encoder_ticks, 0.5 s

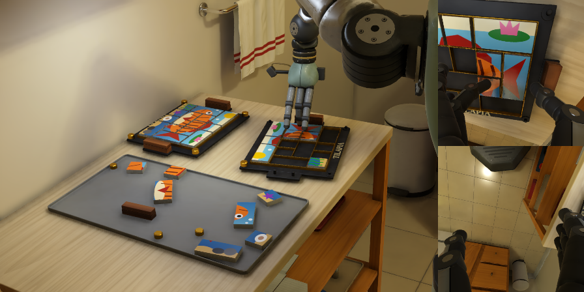R joints 129 0 -109 107 -59 32 109, 405 72 1057, 0 0 -100, 0 100 0, 126, tips 0 -75 145, 23 74 147, 0 74 147, -23 74 147. L joints -55 141 19 90 -48 30 -50, 533 427 909, -10 1 -99, 99 -6 -10, 56, tips 0 37 145, 23 -89 139, 0 -37 147, -23 -89 139. Torso joints 736. Base. Camera -1057 202 1632, 86 25 -45, 25 -97 -6
3518,2045,805,3268,1372,2409,3293,126,0,-75,145,23,74,147,0,74,147,-23,74,147,1418,3653,2268,3072,1502,2385,1474,56,0,37,145,23,-89,139,0,-37,147,-23,-89,139,736,0,0,2048

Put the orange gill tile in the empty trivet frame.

3518,2045,805,3268,1372,2409,3293,126,0,-75,145,23,74,147,0,74,147,-23,74,147,1545,3522,2132,3124,1494,2344,1366,60,0,39,145,23,-102,130,0,-38,147,-23,-103,129,736,0,0,2048
